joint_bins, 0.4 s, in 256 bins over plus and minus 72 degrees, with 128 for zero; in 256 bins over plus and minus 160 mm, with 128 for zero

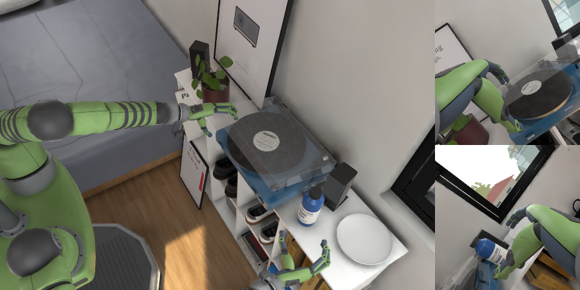R joints -95 -74 -110 98 -61 -15 51, 721 -504 135, 73 68 -12, 68 -73 1, 108, tips 15 -21 142, 23 102 144, 6 102 144. L joints -69 72 -65 112 -8 -38 49, 724 -19 172, 55 -12 -83, -81 17 -56, 101, tips 15 18 143, 23 -99 144, 6 -99 144. Torso joints 478. Camera 317 -763 1158, 28 54 -79, 87 -49 -3

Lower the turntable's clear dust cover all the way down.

128 128 128 128 128 128 128 233 128 128 128 128 128 128 128 128 128 130 137 133 130 137 120 127 220 128 128 128 128 127 128 128 128 128 128
